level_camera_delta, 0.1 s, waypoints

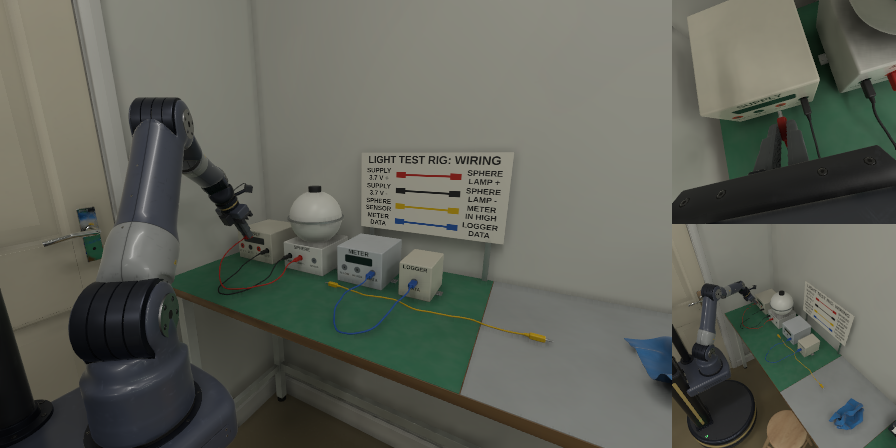R -311 291 1042, 26 87 43, 85 0 -52, 11. Base. Camera 412, 0 24 97, 100 2 0

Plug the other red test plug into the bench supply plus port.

R500530500500499500489 B500501500
